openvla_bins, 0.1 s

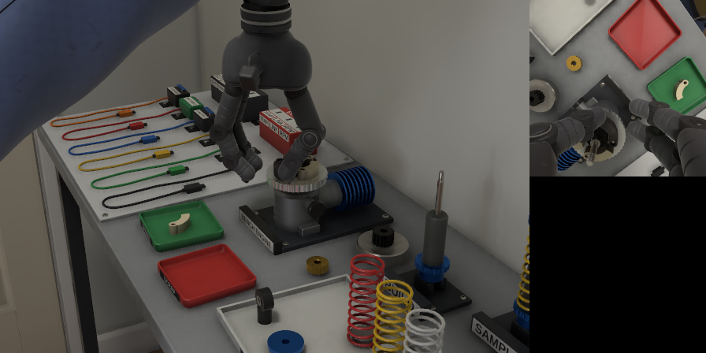R 4 -16 974, 1 89 45, -94 -14 30, 27, tips 0 -26 177, 15 23 178, -15 23 178. Camera 529, -1 -90 -45

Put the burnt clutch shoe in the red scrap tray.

124 128 129 128 133 130 42 128 129 128 128 128 128 128 128 128
